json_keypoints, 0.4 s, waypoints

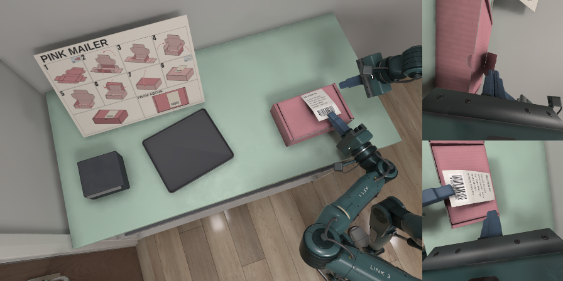R 630 11 128, 38 30 -87, 92 -17 34, 0. L 569 94 101, 99 2 -11, 11 -4 99, 0. Base. Camera 460 585 958, 26 -15 -95, -51 -86 0
{"right": {"points": [584.7, -25.6, 233.0, 620.8, 12.5, 124.6, 639.3, 9.1, 131.4]}, "left": {"points": [449.7, 91.6, 113.6, 570.1, 93.2, 111.0, 568.0, 93.9, 90.9]}, "base": [0.0, 0.0, 0.000]}

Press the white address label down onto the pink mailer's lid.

{"right": {"points": [600.7, 32.9, 199.2, 636.6, 71.0, 90.7, 655.5, 67.5, 97.6]}, "left": {"points": [443.6, 93.1, 101.8, 563.9, 94.8, 95.8, 561.2, 95.6, 76.0]}}
